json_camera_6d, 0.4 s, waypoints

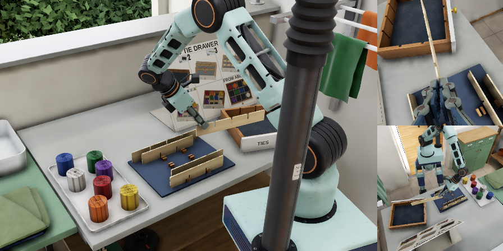R 47 -8 1365, 55 55 63, 43 46 -78, 2. Base. Camera 816, 1 -86 -51
{"arm": {"position": [0.047, -0.008, 1.365], "rotation": [0.721, -0.693, -0.016, 0.426, 0.461, -0.779], "gripper": 0.002}, "base": [0.000, 0.000, 0.000]}

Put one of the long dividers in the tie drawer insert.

{"arm": {"position": [0.142, -0.068, 1.468], "rotation": [0.754, -0.651, -0.089, 0.323, 0.486, -0.812], "gripper": 0.000}, "base": [0.000, 0.000, 0.000]}
